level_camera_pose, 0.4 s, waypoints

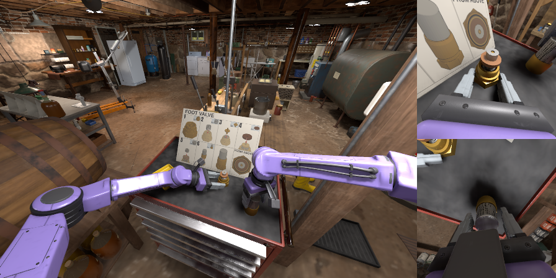R 174 498 300, 0 100 0, 96 0 28, 64. L 55 546 429, 89 41 22, 24 0 -97, 51. Base. Camera 566, 0 57 82, 100 0 0
R543625325500600500596500528064 L514636357589541522524500403051 B500500500

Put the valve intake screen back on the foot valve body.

R543624325500600500595500531034 L514637357589541522524500403041
